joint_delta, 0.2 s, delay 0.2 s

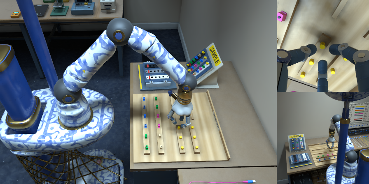R joints -14 38 -21 99 17 47 -16, 542 -15 74, 0 0 -100, 100 2 0, 26, tips 0 -21 147, 18 11 147, -19 10 147. Torso joints 535. Base. Camera 349 -694 962, 0 70 -71, 100 -1 -1

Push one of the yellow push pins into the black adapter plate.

R503511500506511480491500t500501500i500500499m500501499 B500500500
